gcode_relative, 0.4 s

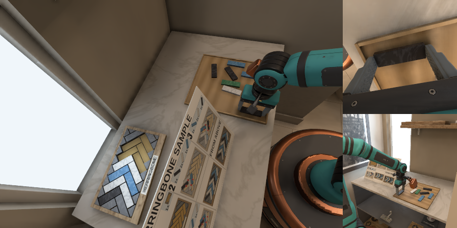R 462 -169 31, 0 0 -100, 98 -18 0, 80. Base. Camera 623 198 649, 22 -43 -88, -97 -21 -14

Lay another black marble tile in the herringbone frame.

G91 G1 X53.5 Y-14.0 Z38.8 A0.0 B0.0 C-5.4 S70.2
